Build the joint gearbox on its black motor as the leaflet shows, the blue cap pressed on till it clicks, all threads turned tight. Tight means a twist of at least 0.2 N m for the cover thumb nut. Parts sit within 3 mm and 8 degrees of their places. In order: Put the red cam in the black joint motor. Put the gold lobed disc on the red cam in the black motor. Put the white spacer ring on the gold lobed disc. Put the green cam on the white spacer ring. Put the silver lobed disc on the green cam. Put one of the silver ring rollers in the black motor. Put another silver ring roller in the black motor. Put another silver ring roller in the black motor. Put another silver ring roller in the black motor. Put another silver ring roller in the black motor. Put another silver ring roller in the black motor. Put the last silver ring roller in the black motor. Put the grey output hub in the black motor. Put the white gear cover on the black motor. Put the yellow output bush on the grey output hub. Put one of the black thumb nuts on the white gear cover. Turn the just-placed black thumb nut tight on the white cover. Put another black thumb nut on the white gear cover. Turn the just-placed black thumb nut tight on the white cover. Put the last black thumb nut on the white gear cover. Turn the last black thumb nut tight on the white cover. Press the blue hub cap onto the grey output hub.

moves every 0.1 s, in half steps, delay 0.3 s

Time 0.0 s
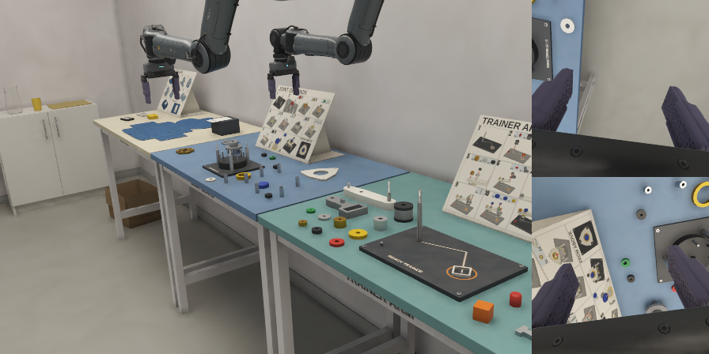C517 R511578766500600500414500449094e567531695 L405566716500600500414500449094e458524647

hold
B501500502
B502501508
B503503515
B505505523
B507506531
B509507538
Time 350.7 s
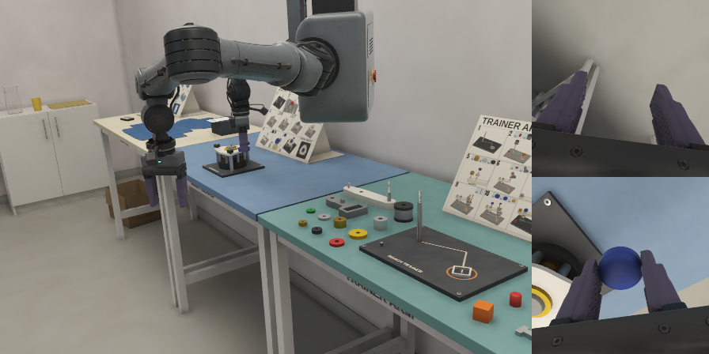C517 R468620745500600500512500401042e534529767 L433607562500600500403500524067e467514501

R465488583e466486490
R470500569
R481518547
R490528524
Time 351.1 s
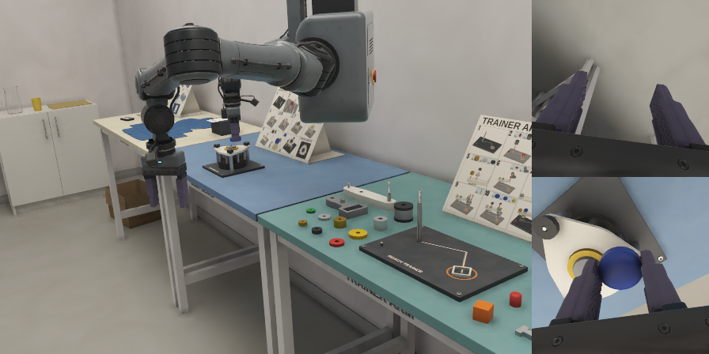C517 R461616764500600500512500401042e530525766 L433607562500600500403500525067e467514501

R497520509
R497506502
hold
R500500500
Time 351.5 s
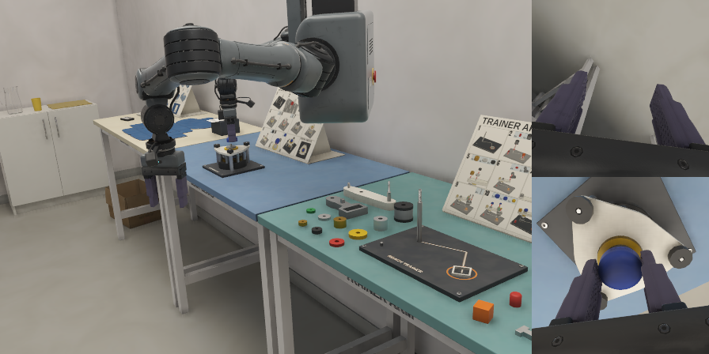C517 R456619775500600500512500401042e525526765 L433607562500600500403500525067e467515501

hold
R497504499
R494508499
R492510498
R494510499
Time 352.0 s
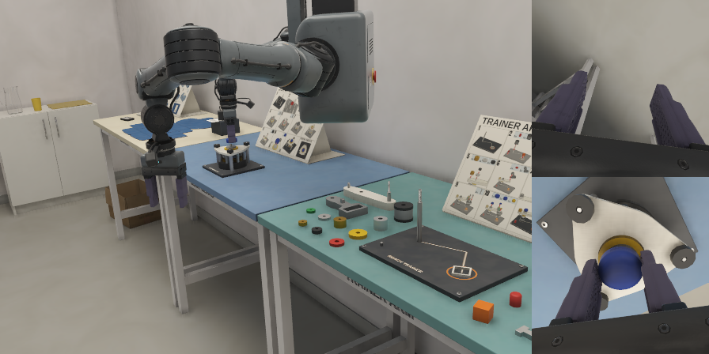C517 R456620775500600500512500401042e524526765 L433607562500600500403500525067e467515501

R497508499
R500506500
R500504500
hold
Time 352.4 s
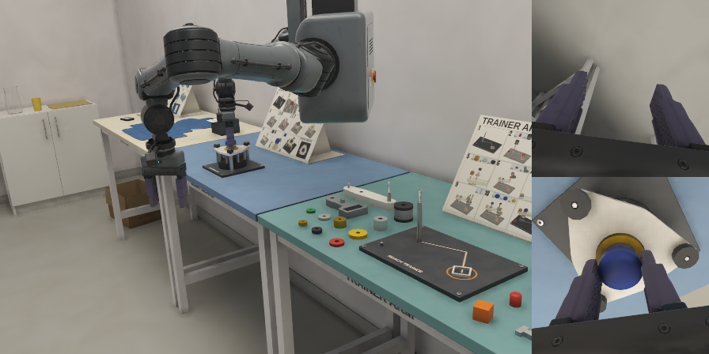C517 R455622775500600500512500401042e522527764 L433607562500600500403500524067e467515501

hold
R500504500
R500506500
R500508500
R500508500
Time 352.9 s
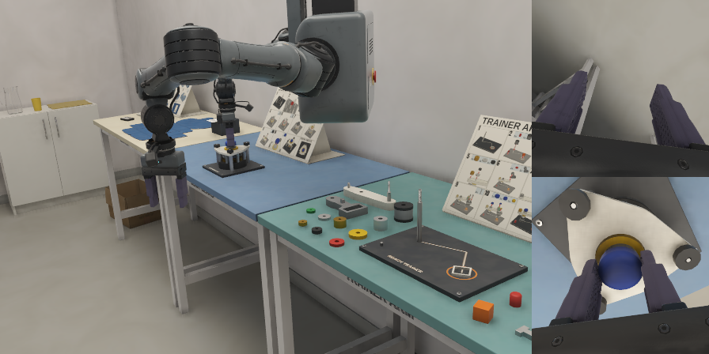C517 R454622775500600500512500401042e522527764 L433607562500600500403500525067e467515501

R500510500
R500512500
R500514500
R500514500
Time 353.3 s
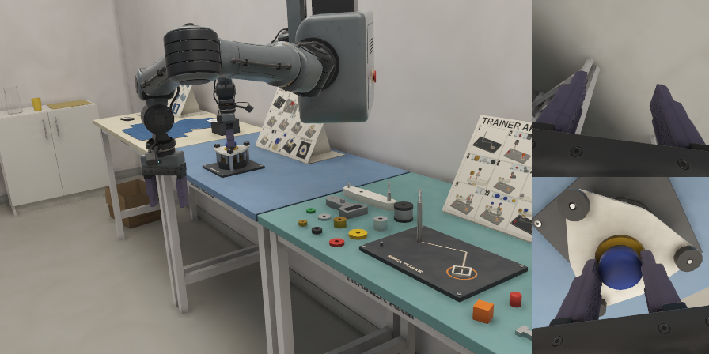C517 R454623775500600500512500401042e522528764 L433607562500600500403500525067e467514501

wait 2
R500508500
R500502500
R500498500
R500496500
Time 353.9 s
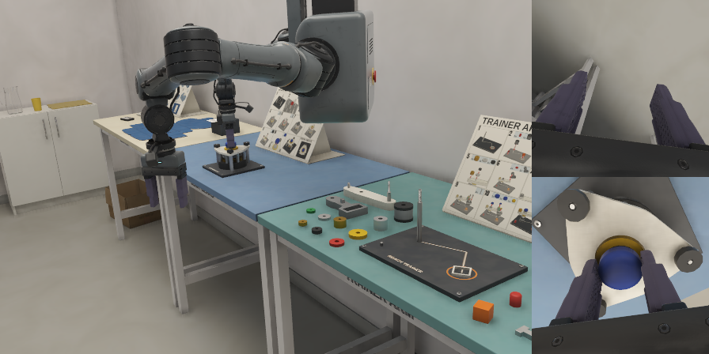C517 R454624775500600500512500401042e522528764 L433607562500600500403500525067e467515501

R500492500
hold
R498492501
hold
